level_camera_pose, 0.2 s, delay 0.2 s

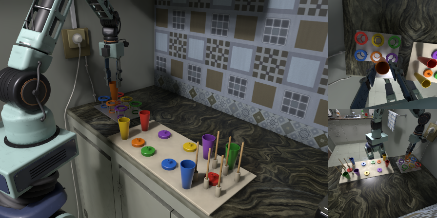R -228 387 1143, 0 100 -1, 89 0 -46, 43. Base. Camera 560, 1 42 91, 100 -2 0
R443597536500600499589500454043 B500500500

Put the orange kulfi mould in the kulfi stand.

R439599540500600499589500454040
